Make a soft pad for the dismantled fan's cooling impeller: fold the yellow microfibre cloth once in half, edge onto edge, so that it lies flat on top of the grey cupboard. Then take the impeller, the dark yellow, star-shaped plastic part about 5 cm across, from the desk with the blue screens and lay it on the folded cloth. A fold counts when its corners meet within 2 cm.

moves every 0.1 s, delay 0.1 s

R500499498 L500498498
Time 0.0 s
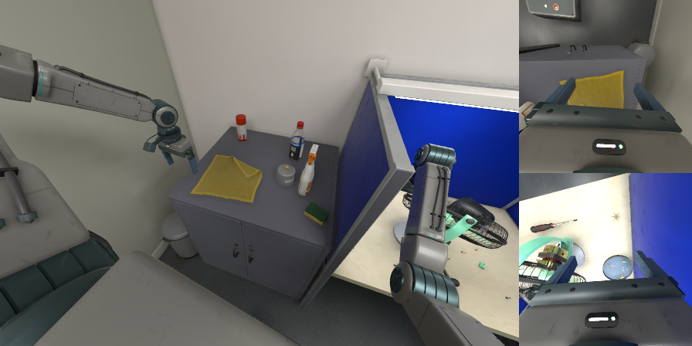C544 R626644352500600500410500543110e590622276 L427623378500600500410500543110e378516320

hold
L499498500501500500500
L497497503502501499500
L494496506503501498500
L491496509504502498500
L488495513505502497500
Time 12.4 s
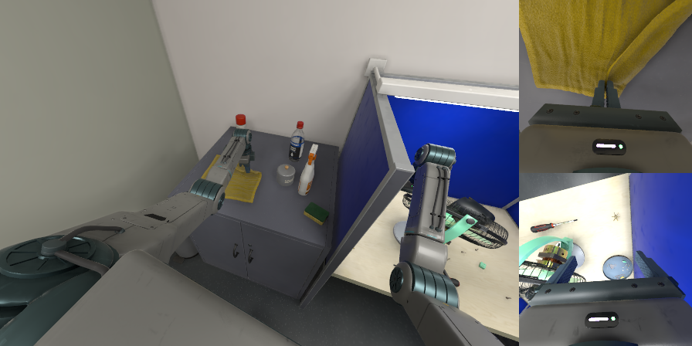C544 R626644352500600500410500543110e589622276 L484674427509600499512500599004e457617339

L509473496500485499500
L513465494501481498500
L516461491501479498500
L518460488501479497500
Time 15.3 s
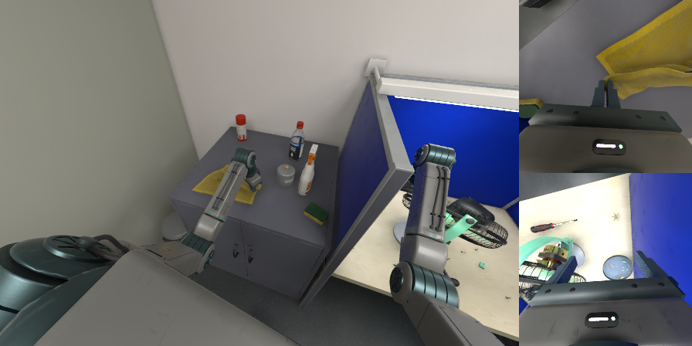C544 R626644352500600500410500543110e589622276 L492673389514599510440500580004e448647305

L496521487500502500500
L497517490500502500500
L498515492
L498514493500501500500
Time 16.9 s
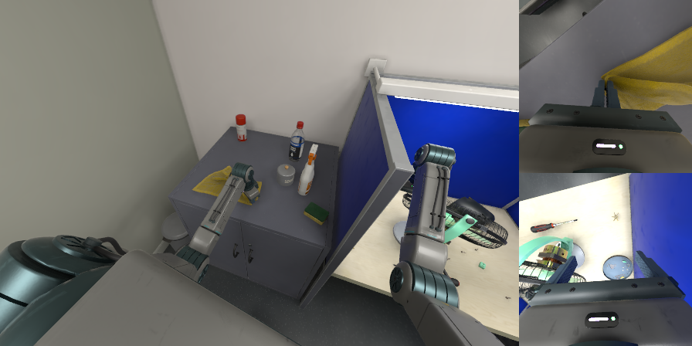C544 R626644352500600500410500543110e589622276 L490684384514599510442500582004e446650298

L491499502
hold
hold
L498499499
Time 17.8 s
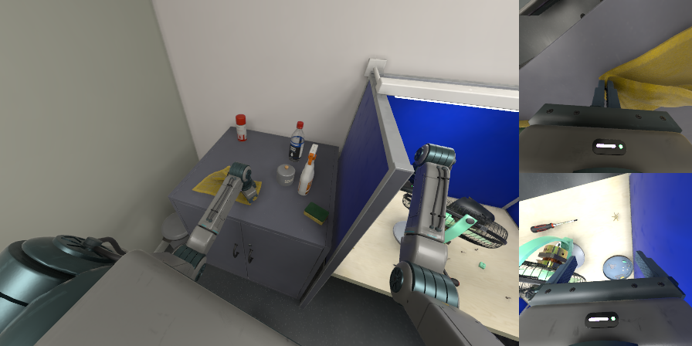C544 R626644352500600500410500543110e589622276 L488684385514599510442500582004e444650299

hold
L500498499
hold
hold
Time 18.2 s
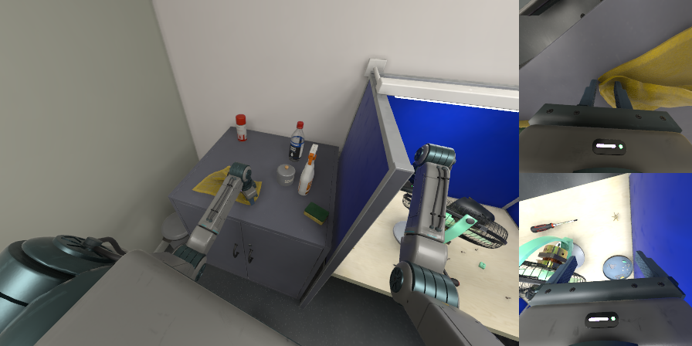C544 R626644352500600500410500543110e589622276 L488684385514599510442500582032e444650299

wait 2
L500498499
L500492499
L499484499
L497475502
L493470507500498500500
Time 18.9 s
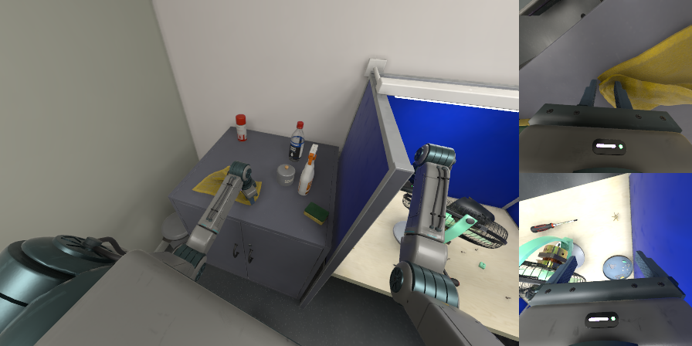C544 R626644352500600500410500543110e589622276 L488681385514599510442500582032e443650300

L487473516500491500500
L480481524500485500500
L473489532499480500500
L469494537499478500500
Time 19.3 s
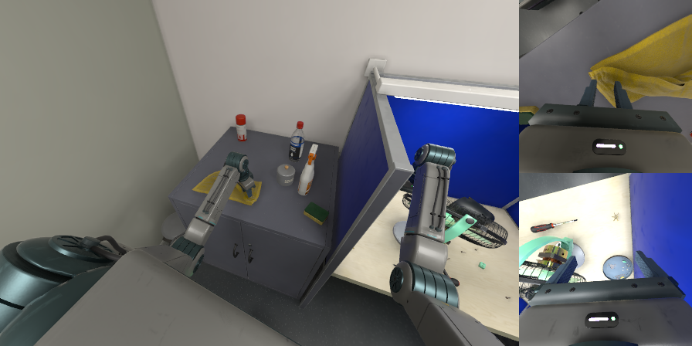C544 R626644352500600500410500543110e589622276 L481673393512599511431500572032e439645308

L467495540499478501500
L467496540500478501500
L467495540500478501500
L467496539500477500500
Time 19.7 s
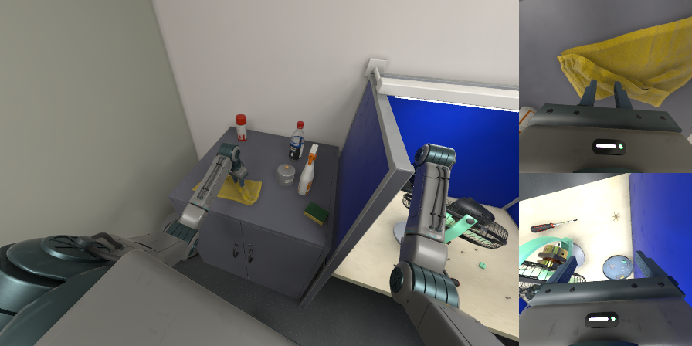C544 R626644352500600500410500543110e590622276 L470672407508599513414500550032e435639317

L467496539500477500500
L467496539500478500500
L467496539500478501500
L468496539500478501500
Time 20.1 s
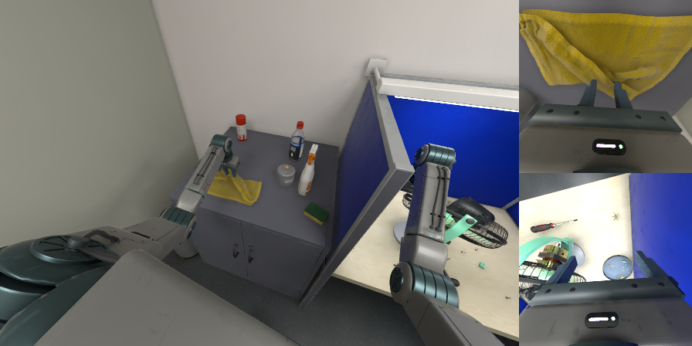C544 R626644352500600500410500543110e590622276 L460671420505599514404501528032e434630327

L469496537500479501500
L472495533500481500500
L478496524500485500500
L485496516500490500500
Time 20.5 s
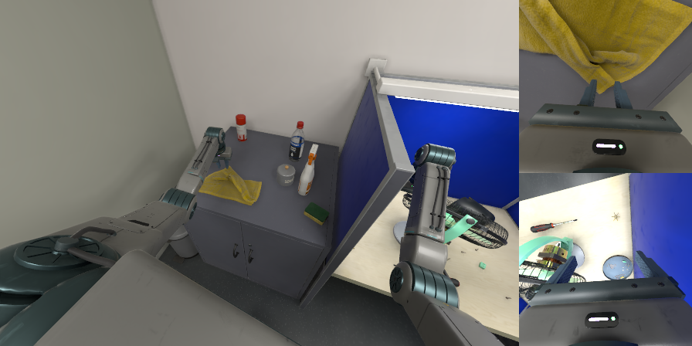C544 R626644352500600500410500543110e589622276 L449670433501599513400500503032e435619337

L492497507500494501500
hold
hold
hold
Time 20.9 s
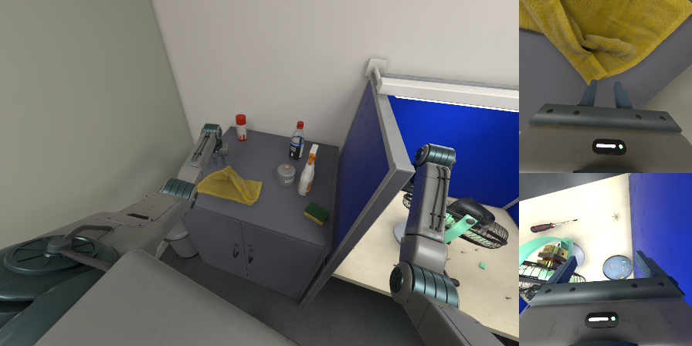C544 R626644352500600500410500543110e590622276 L446670436499599513400500496032e436617339

hold
hold
L501504500501502500500
L502511501501503500500
L503521503500505500500
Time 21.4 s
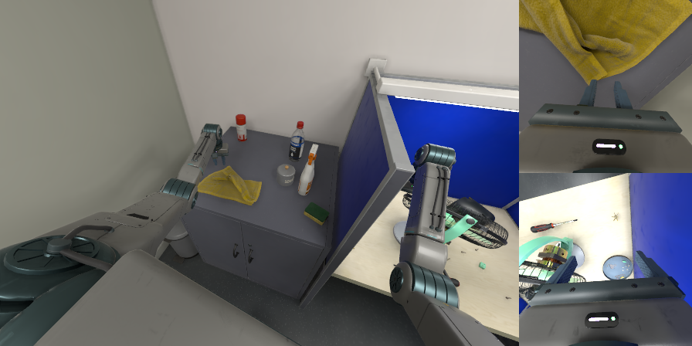C544 R626644352500600500410500543110e590622276 L446672437499599514400500497032e437617339

L504527505500506500500
L504527504500506500500
L503523502501504500500
L501516500501502500500
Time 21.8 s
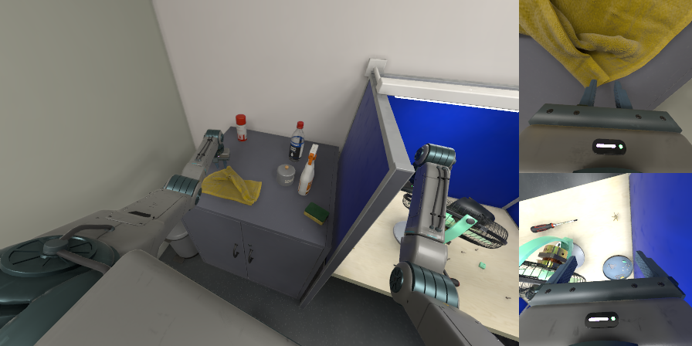C544 R626644352500600500410500543110e589622276 L447681439500599513400500503032e440614341

L500511498
L500505497
hold
L500499498
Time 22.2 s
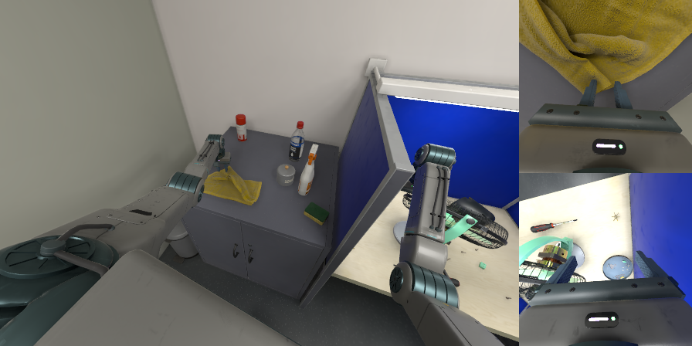C544 R626644352500600500410500543110e590622276 L447685439501599514400500504032e441613342

hold
hold
L500498498500500500468
hold
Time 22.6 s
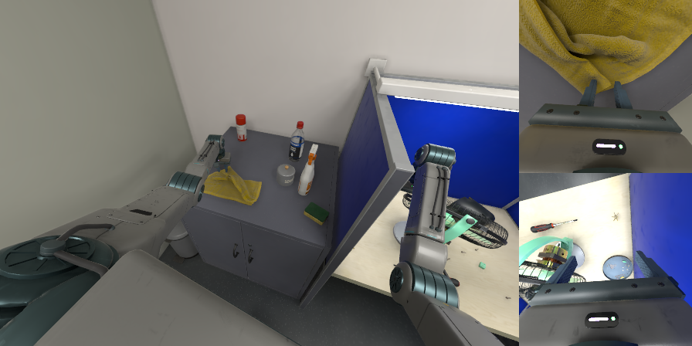C544 R626644352500600500410500543110e589622276 L447686439501599514400500504032e441613342

L500497498
hold
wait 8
L500498497
hold
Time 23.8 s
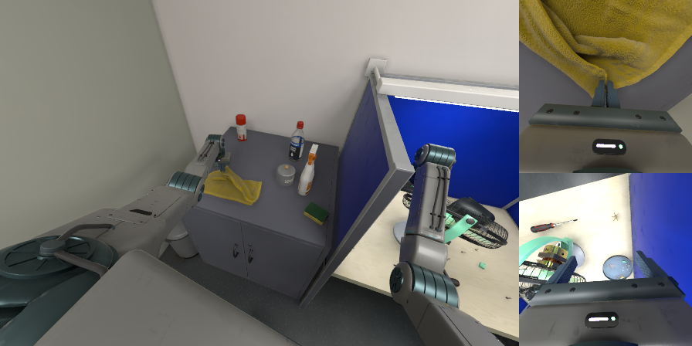C544 R626644352500600500410500543110e589622276 L447685439501599514400500504004e441613342

hold
hold
L501494497500498500500
L501488496501496500500
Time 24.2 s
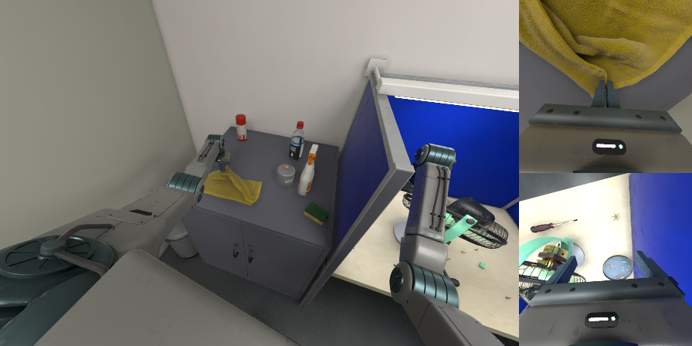C544 R626644352500600500410500543110e589622276 L447685439501599514400500504004e441613342

L501475495501493500500
L500463493501491500500
L498453491501491500500
L496449488500492500500
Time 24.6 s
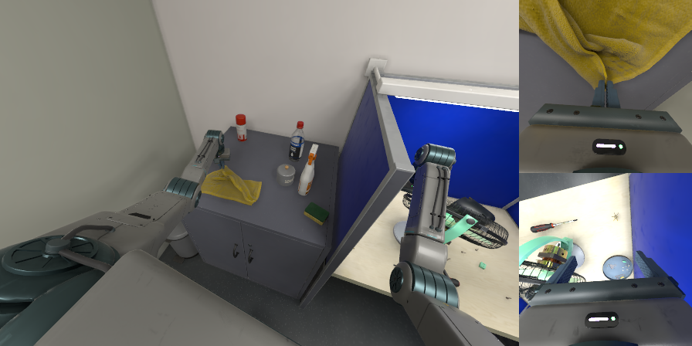C544 R626644352500600500410500543110e589622276 L447672437499599515400500493004e437618338

L492448486500493500500
L487450484500492500500
L480461476501489500500
L474475469501485500500
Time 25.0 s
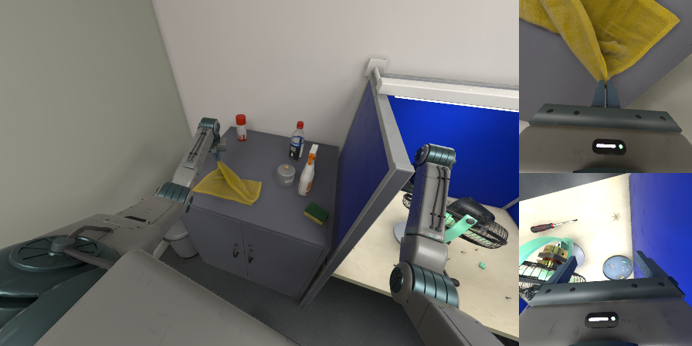C544 R626644352500600500410500543110e589622276 L443658432497599516401500484003e429620335

L471491464501483500500
L471501465501482500500
L477506472500486500500
L485506481500490500500
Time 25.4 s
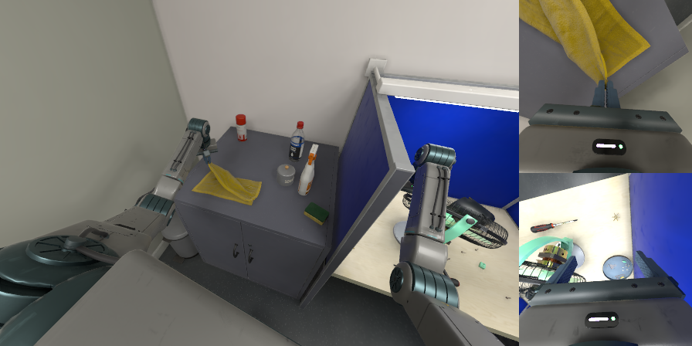C544 R626644352500600500410500543110e590622276 L433657420494599516407500464003e416625327

L493504490
L498501495
hold
hold
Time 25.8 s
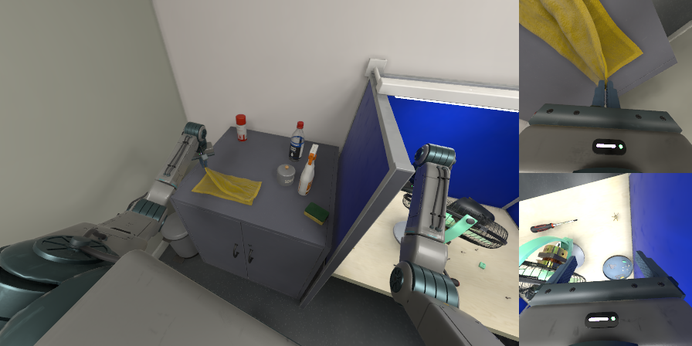C544 R626644352500600500410500543110e590622276 L431658419493599516408500461003e413626324

hold
hold
L497503495501499500500
L493509490
L487518483500498500500
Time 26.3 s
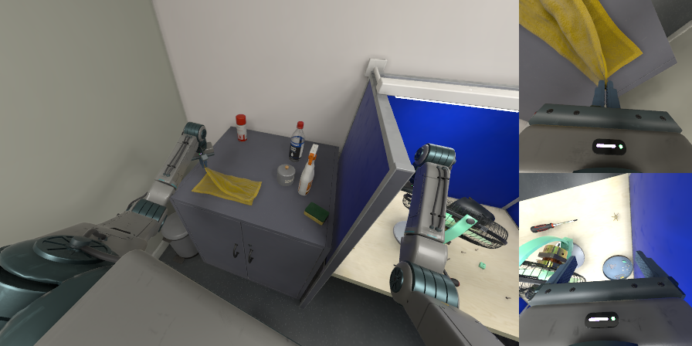C544 R626644352500600500410500543110e590622276 L430659417493598516408500460003e411626323

L483525478500498500500
L480531475500498500500
L480533476500498500500
L482532478500498500500
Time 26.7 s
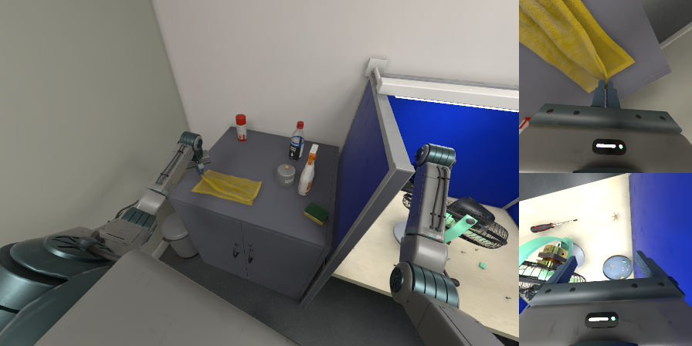C544 R626644352500600500410500543110e590622276 L424670410493598516409500458003e403629315

L486529482500498500500
L490525486500498500500
L493520490
L494516492
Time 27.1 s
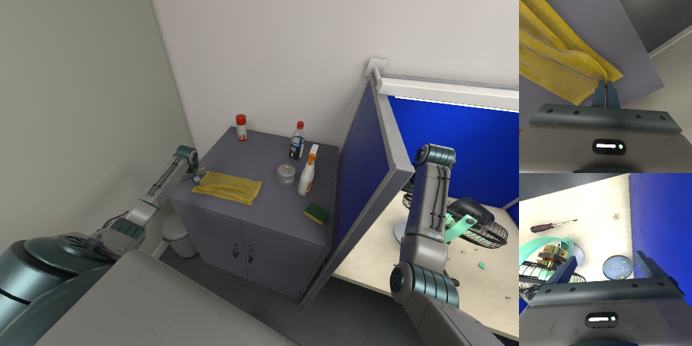C544 R626644352500600500410500543110e590622276 L420679405493598516410500457003e399631309

L496512494
L497507496
hold
hold
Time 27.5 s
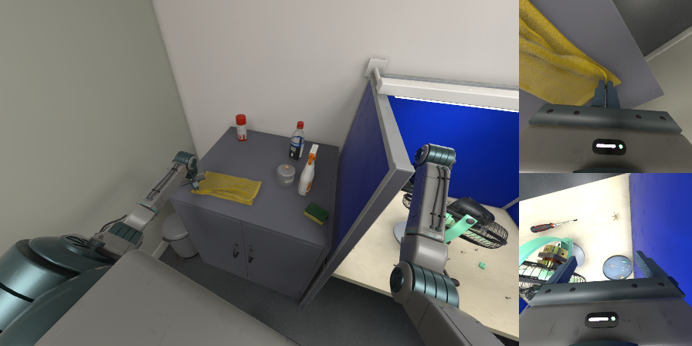C544 R626644352500600500410500543110e590622276 L418684404493598516410500456003e399631307

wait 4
L501498499
hold
hold
hold
R501503497502498499460 L499499498500499500529
R502508495504496499460 L498499497
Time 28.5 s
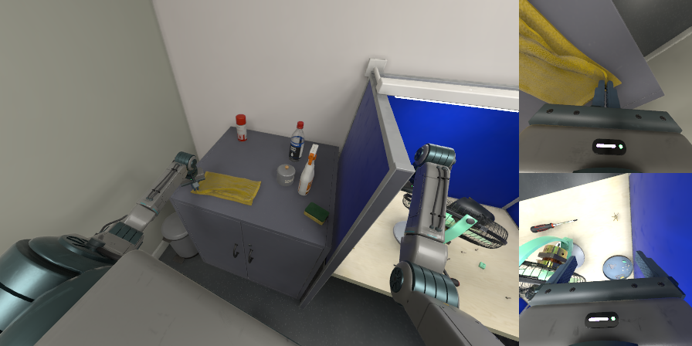C544 R626645352501600501409500542110e590622276 L418684404492599515410500456005e399631307

R503518491503491499460
R503526489502487500500
R502534487501483501500 L500492498
R501539487501481501469 L501484498
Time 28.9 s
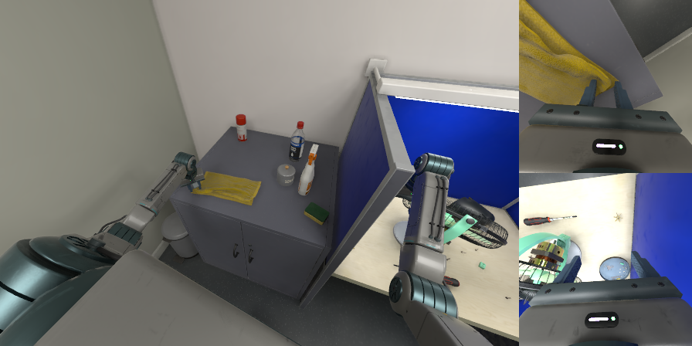C544 R627654349500600504404499527070e589628271 L417683403492599515410500455032e398631307

R499542488501480501500 L505475497500501500500
R496543490502479500500 L510469496500503500500
R493543492503479500500 L517473495500509500500
R490544494503479500500 L523481493500515500500
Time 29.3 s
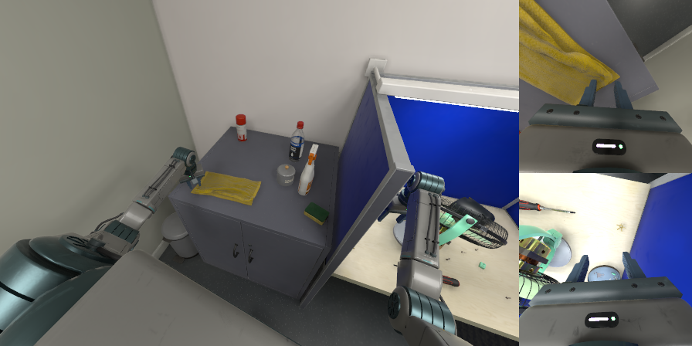C544 R626668346499600505400498504063e587634264 L420675403493599516409500459032e396629308

R487544496503479501500 L530490491500519500500
R485545498503480501500 L535495490500521500500
R482546499503480500500 L538498489499522500500
R480546501504480500500 L539498489499523501500
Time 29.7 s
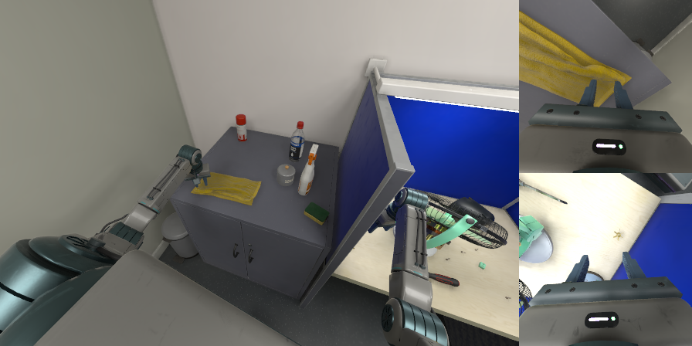C544 R619687346496600508403498476063e583639260 L433672399498599516401500486032e401633307

R478546501503479500500 L539498489499523500500
R477543503503479500500 L539497488500522500500
R478540503503481500500 L539497488500522500500
R480536502503483500500 L539497488500522500500
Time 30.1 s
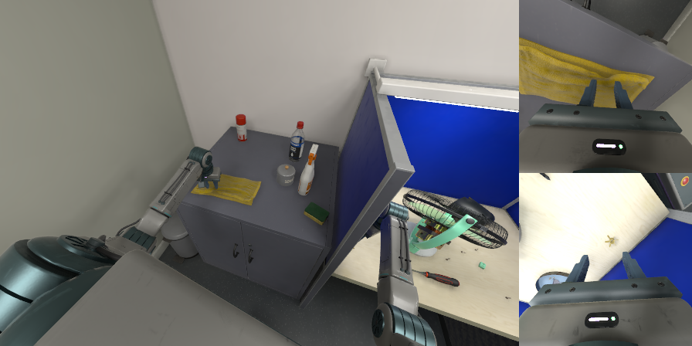C544 R612701347494599510411499455063e578641259 L446672396501599516401500511032e409638306

R485527502503487500500 L539498489499523500500
R490517501502491500500 L539498489499522500500
R496508500 L539498488499522501500
L539498488500522500500
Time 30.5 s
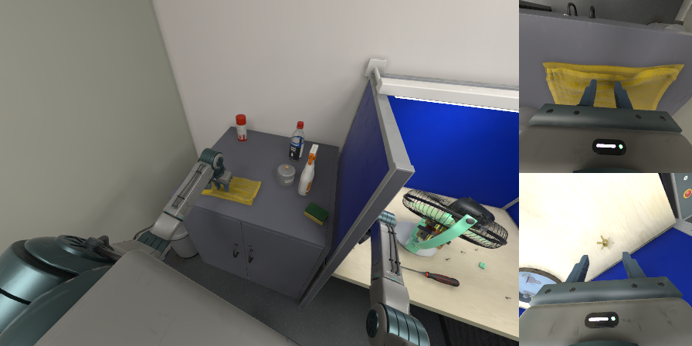C544 R608709348492599511417500444063e576641259 L461672392506599514409499541032e420642306

L539497488500523500500
L538497488500523500500
L538498488499522501500
L538498488499522500500
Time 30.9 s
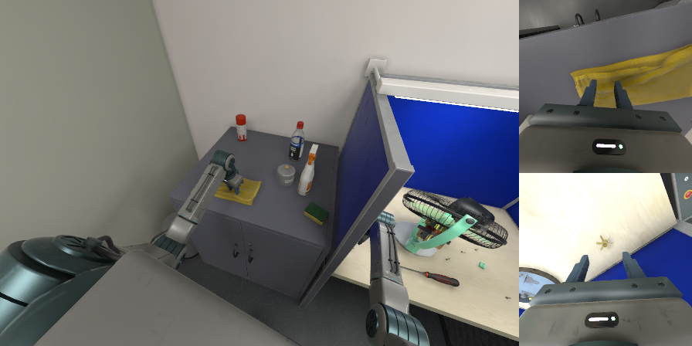C544 R608709348492599512417500444063e576642259 L473672389509599512422499562032e431646305

L537498489499521500500
L533498490500519500500
L525498491500515500500
L517498493500510500500
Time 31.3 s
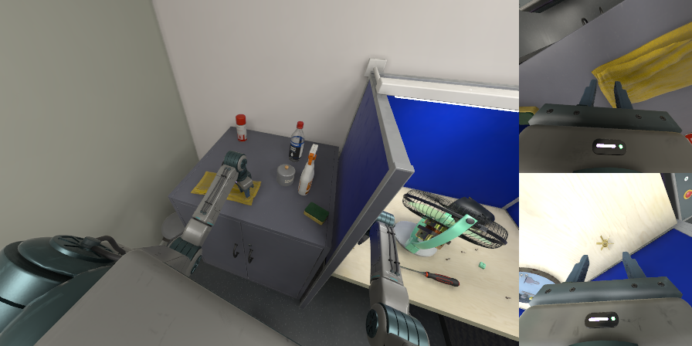C544 R608709348492599511417500444063e576642259 L485672385511599508440500580032e442648304

L509498496500505500500
L503499498500502500500
hold
hold
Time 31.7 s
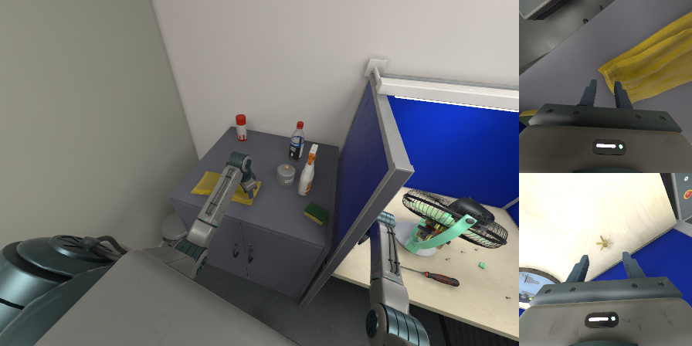C544 R608709348492599511417500444063e576642259 L487672385512599508442500582032e444648303

L500498499
hold
hold
R500498498
R500497498
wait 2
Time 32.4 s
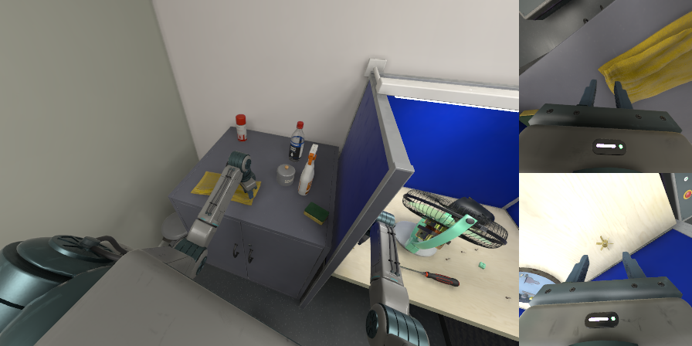C544 R608709348492599512417500444063e576642259 L487672385512599508442500582032e444648304

hold
R500503499500498500500 L496499500500498500500
R500508499500496500500 L490499501500495500500
R499516499500493500500 L480499504500490500500
R499521499500491500500 L471499506500485500500
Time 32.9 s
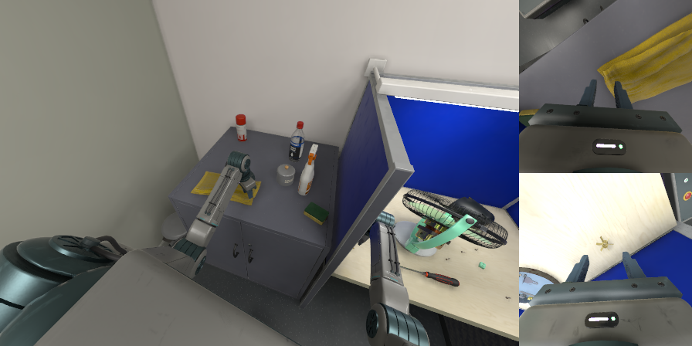C544 R608712348492599511420500440063e576641260 L484672386511599509438500578032e441648304

R499522499500491500500 L464499508500481500500
R499520499500493500500 L459499509500478500500
R499518498 L458499509500478500500
R499515498 L458498509500478500500
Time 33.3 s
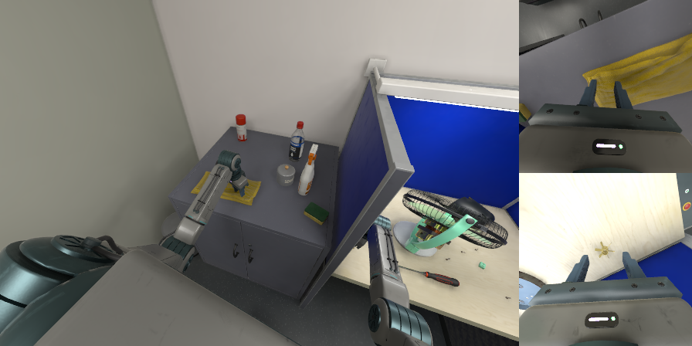C544 R608720347491599510426500433063e578639262 L470672389509599511420500560032e429645305

R500513499 L458498509500478500500
R500511499 L458498509500477500500
L458499509500477500500
R500502499 L458499509500478500500
